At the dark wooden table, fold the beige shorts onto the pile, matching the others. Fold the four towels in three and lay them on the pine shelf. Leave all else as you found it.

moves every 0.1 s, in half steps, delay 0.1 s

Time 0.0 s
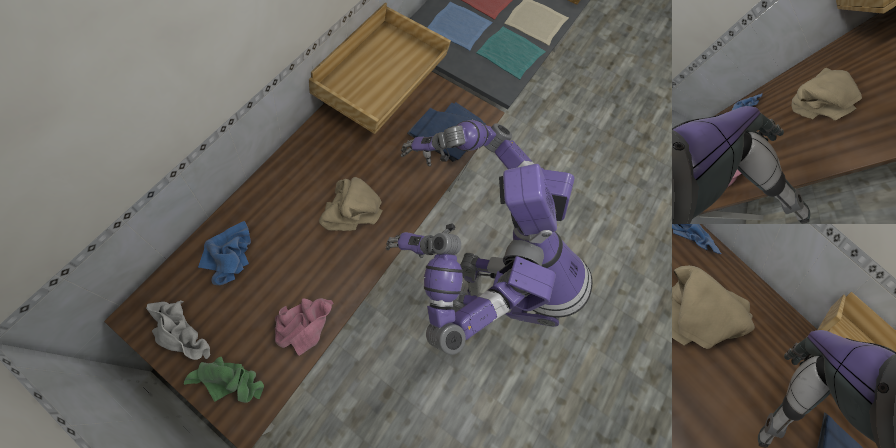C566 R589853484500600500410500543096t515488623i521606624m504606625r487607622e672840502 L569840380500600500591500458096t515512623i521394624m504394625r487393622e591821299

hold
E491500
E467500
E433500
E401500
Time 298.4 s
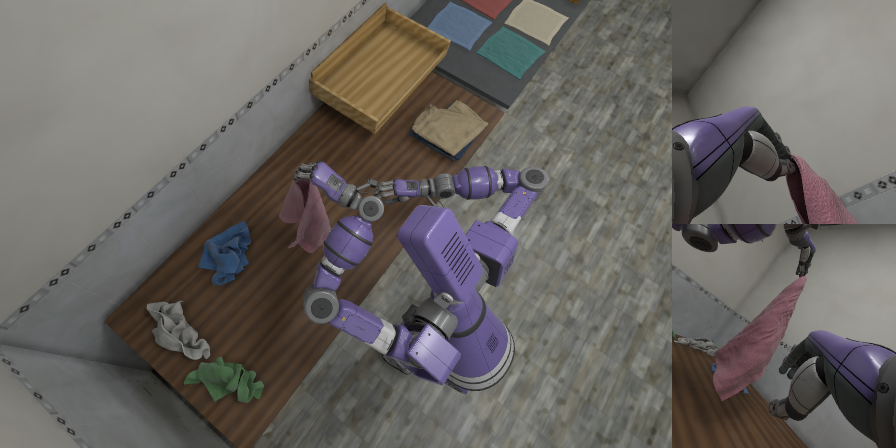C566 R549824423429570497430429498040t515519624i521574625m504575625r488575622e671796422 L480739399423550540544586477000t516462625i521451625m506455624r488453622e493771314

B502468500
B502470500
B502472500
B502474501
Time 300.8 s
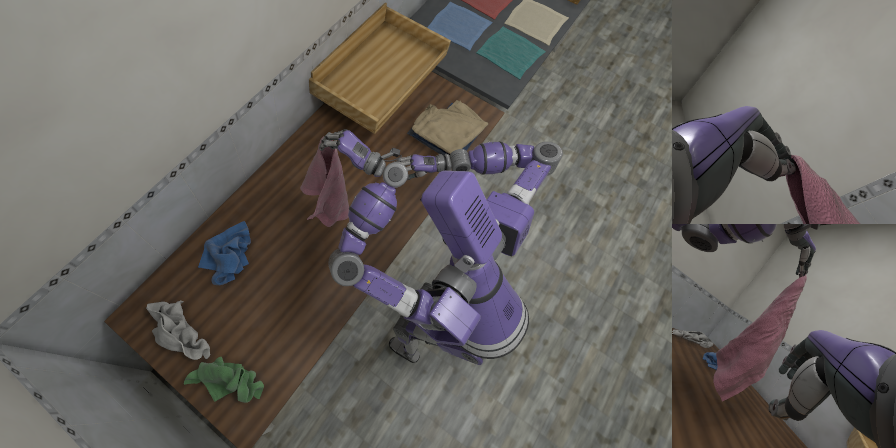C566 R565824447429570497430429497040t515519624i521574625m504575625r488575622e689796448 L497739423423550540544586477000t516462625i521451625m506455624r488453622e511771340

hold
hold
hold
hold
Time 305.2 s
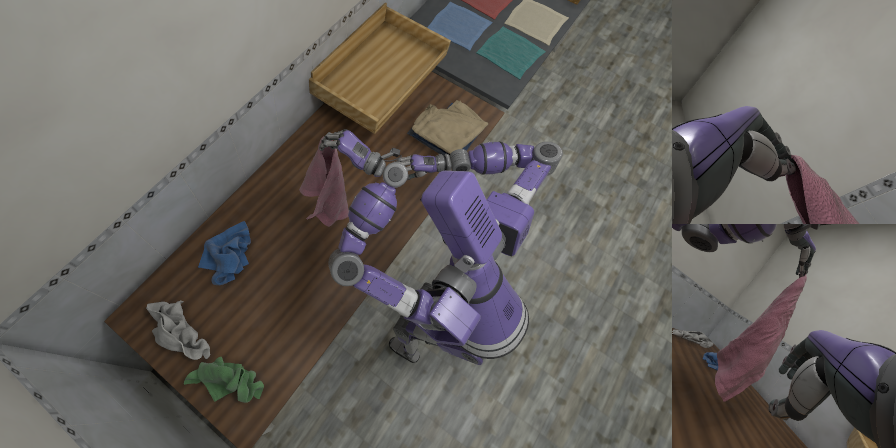C566 R565824447429570497430429497040t515519624i521574625m504575625r488575622e689796448 L497739423423550540544586477000t516462625i521451625m506455624r488453622e511771340

hold
hold
hold
hold
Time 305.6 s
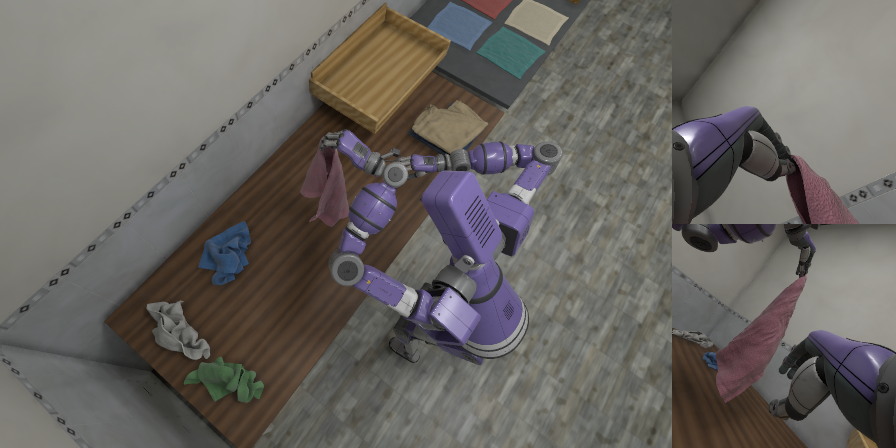C566 R565824447429570497430429497040t515519624i521574625m504575625r488575622e689796448 L497739423423550540544586477000t516462625i521451625m506455624r488453622e511771340

hold
hold
hold
hold
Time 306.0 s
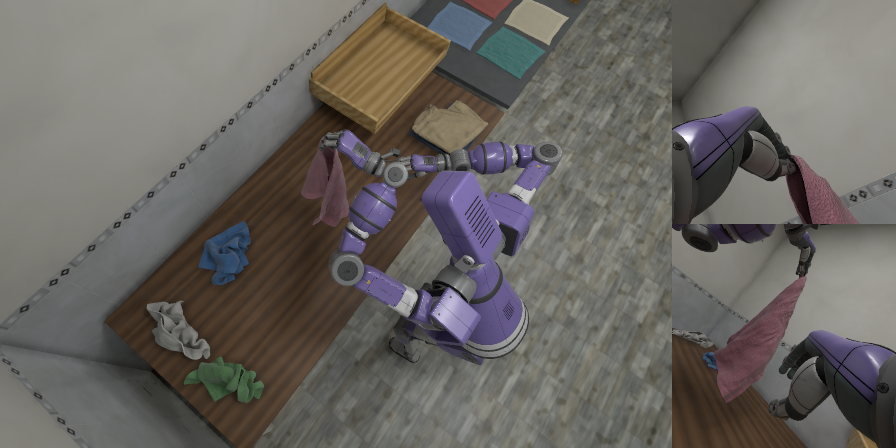C566 R565824447429570497430429497040t515519624i521574625m504575625r488575622e689796448 L497739423423550540544586477000t516462625i521451625m506455624r488453622e511771340

hold
hold
hold
hold
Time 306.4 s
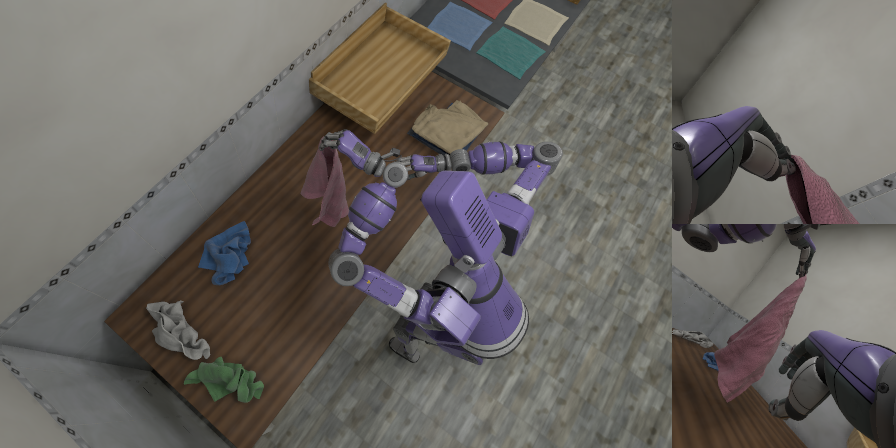C566 R565824447429570497430429497040t515519624i521574625m504575625r488575622e689796448 L497739423423550540544586477000t516462625i521451625m506455624r488453622e511771340

hold
hold
hold
hold
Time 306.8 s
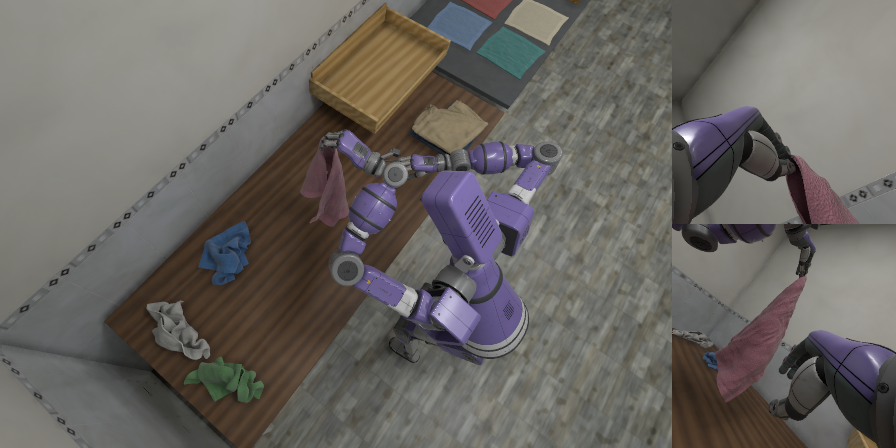C566 R565824447429570497430429497040t515519624i521574625m504575625r488575622e689796448 L497739423423550540544586477000t516462625i521451625m506455624r488453622e511771340

hold
hold
hold
hold
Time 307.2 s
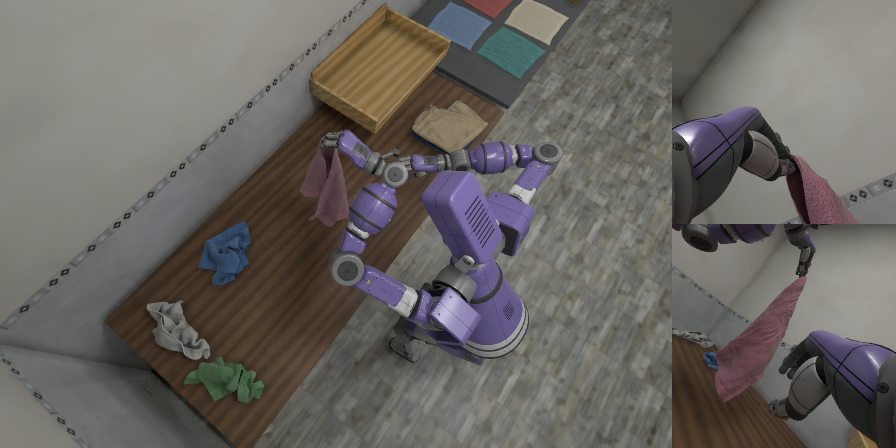C566 R565824447429570497430429497040t515519624i521574625m504575625r488575622e689796448 L497739423423550540544586477000t516462625i521451625m506455624r488453622e511771340

hold
R513500513499504498500 L482508499500508500500
R522500526499508496500 L460514498499518498500
R529500531501508494500 L448518498498522497500
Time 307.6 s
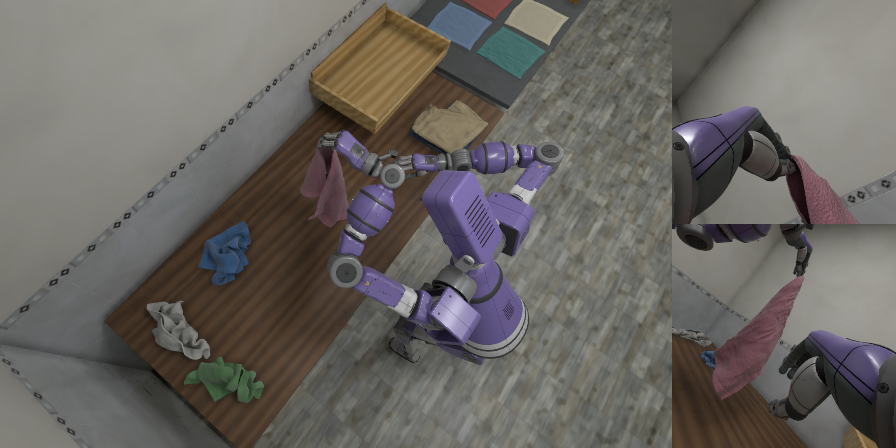C566 R567824449430571499429430500040t515519624i521574625m504575625r488575622e690796447 L494740424425550543543586474000t516462625i521451625m506455624r488453622e510773339

R533500533501506494500e508422481 L443520498499524498500
R537500537498506494500e503416478 L442524500499526498500
R537496535498506491500e503422475 L437530501498526497500
R534490534499508493500e504440476 L441512495499526498500
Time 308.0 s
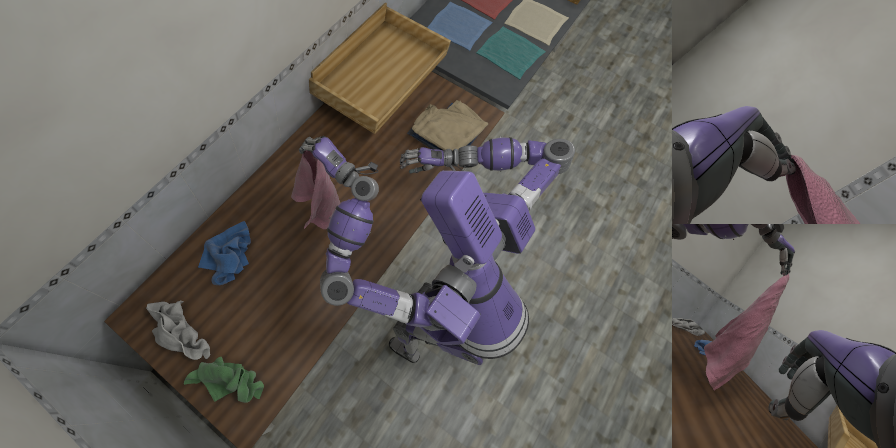C566 R574824457433574503426433504040t515519624i521574625m504575625r488575622e693785443 L482746424435553555539585465000t516462625i521451625m506455624r488453622e504781329

R534498537499508493500e504456479 L438522498498526497500
R535502539499508493500e501458479 L440522501499526498500
R535502539499510493500e500460480 L437524501499528498500
R535500536499510493500 L439522499499528498500
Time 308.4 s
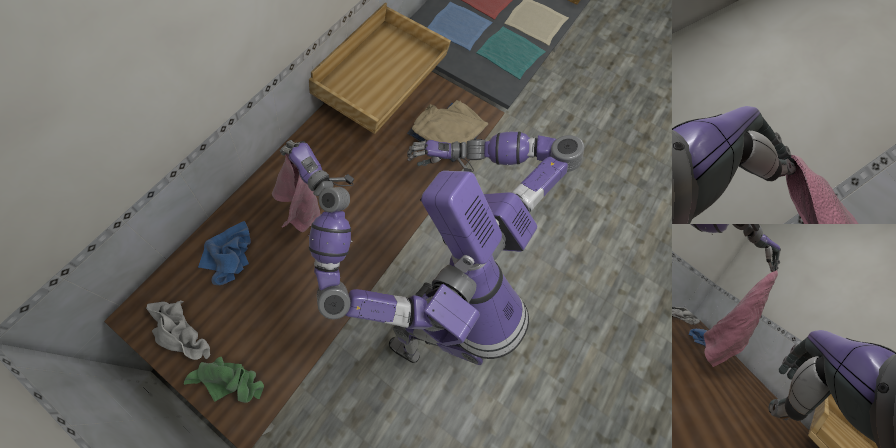C566 R583824466438578508422438510040t515519624i521574625m504575625r488575622e693771437 L467751424451555567532583455000t516462625i521451625m506455624r488453622e502787319

R535500536498510494500 L440520498499526498500
R535500539498510494500 L440524501498526497500
R535500539499510493500 L439520499498526497500
R531500534499510493500 L456522501499522498500
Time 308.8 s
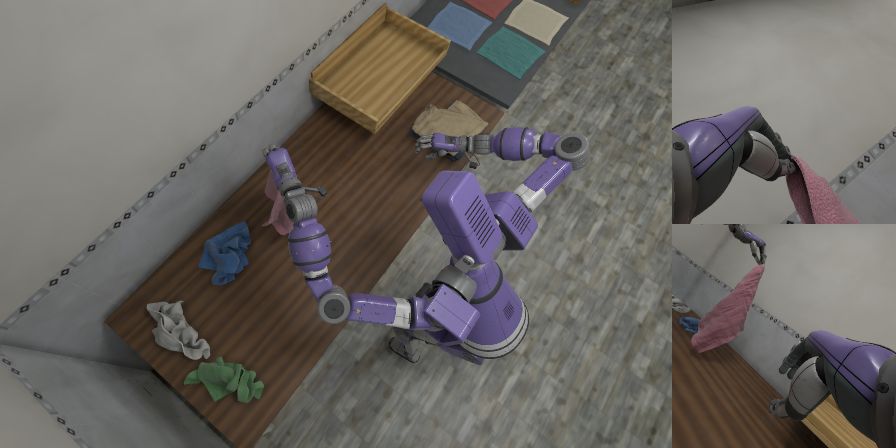C566 R590824473442581511421441516040t515519624i521574625m504575625r488575622e692765434 L456755424464557573525582448000t516462625i521451625m506455625r488453622e502787317

R524504524499508493500 L495526504497514500500
R517506519499506496500 L524532504494508499500
R515504516499506496500 L532532503496506498500
R517504515498506494500 L534534504495506496500e498508478
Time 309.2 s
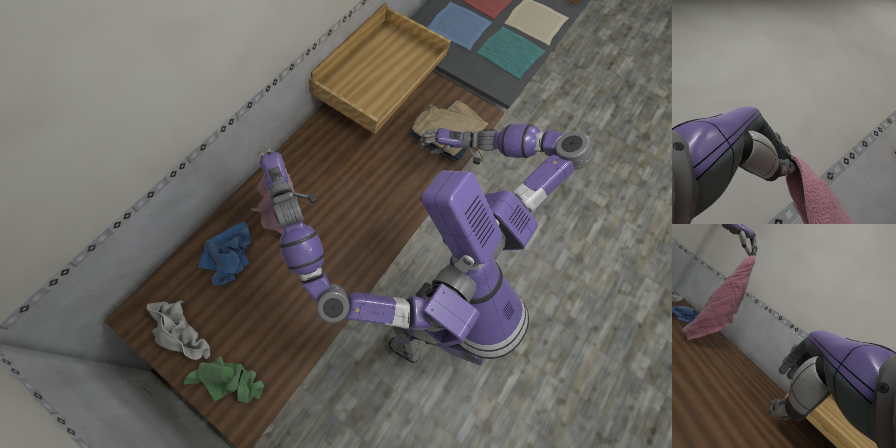C566 R596825479447584514419445522040t515519624i521574625m504575625r488575622e691760432 L456762425472559575521580444000t516462625i521451625m506454625r488453622e501790317

R514504515498506494500 L532534506493506498500
R514506515499506496500 L534532504494506499500
R515506516501506494500 L534534504493506498500
R515504516498504494500 L534534504495506496500
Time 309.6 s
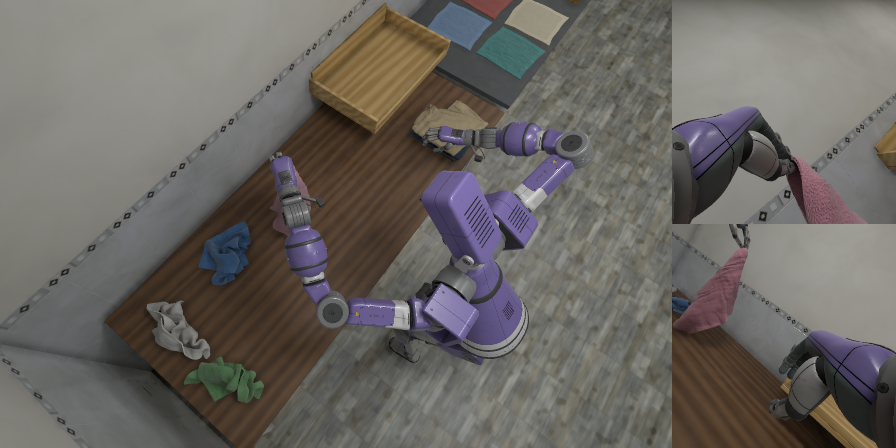C566 R599826482450586515418448525040t515519624i521574625m504575625r488575622e690758431 L463769426475563574519578440000t516462625i521451625m506454625r488453622e501791314

R515504516499504496500 L539536505494506499500
R514504515 L543540507493504498500
R514504515499502498500 L548540506493502498500
R513504517499502498500 L548540506494502499500
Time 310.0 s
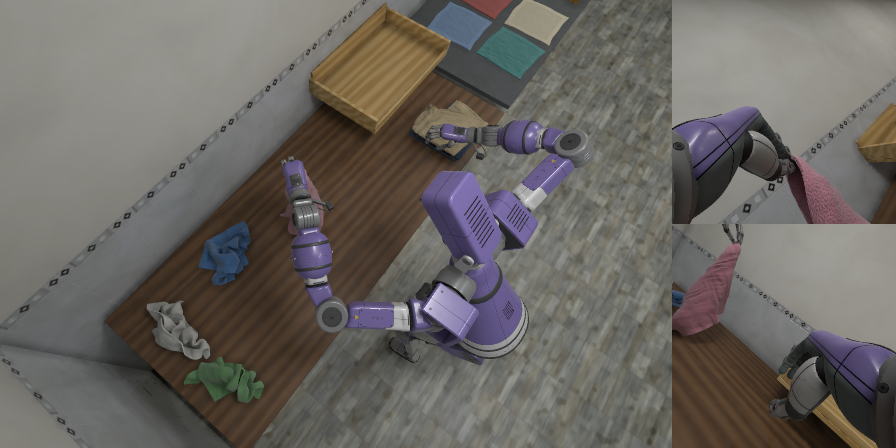C566 R602827486453587516417451528040t515519624i521574625m504575625r488575622e688756431 L473778427479567571519574436000t516462625i521451625m506454625r488453622e501795311

R512504516500502497500 L545542506493502498500
R512506516500502497500 L545540506493502498500
R514504515499502498500 L546540507493504498500
R514504515499502498500 L546540507493504498500
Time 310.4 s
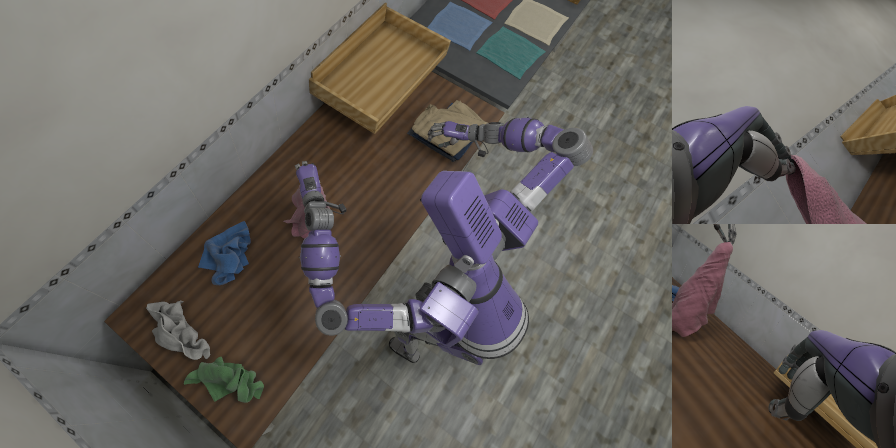C566 R605828489455588516417452529040t515519624i521574625m504575625r488575622e687755432 L483788428481570568519571432000t516462625i521451625m506454625r488453622e501799309

R513504517499502498500 L548540506493502498500
R510504513499502498500 L536532505496502498500e500508497
L518516504497502500500
hold
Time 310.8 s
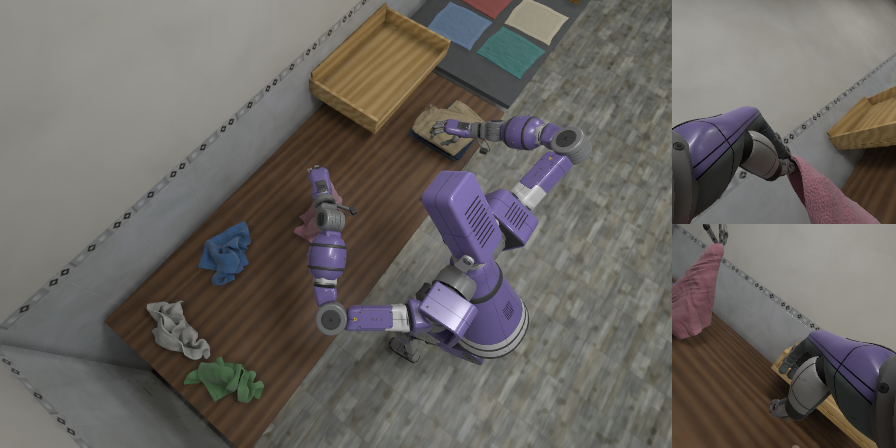C566 R607829492456588516417453530040t515519624i521574625m504575625r488575622e686755433 L490794430482573566518569430000t516462625i521451625m506454625r488453622e501801310

hold
hold
hold
hold
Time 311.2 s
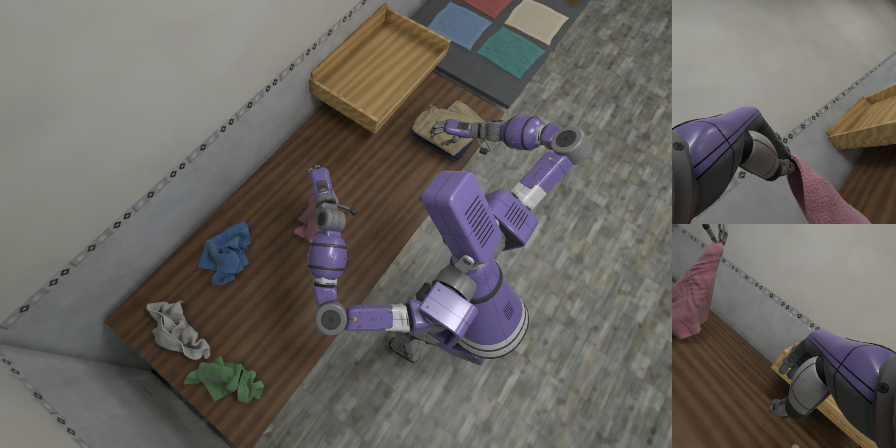C566 R607829492456588516417453531040t515519624i521574625m504575625r488575622e686755433 L491794430482573566518568429000t516462625i521451625m506454625r488453622e501800310

hold
R506502508 L520518503497500500500
R511502514500502497500 L539534505496502498500
R515504516 L546540507494502499500
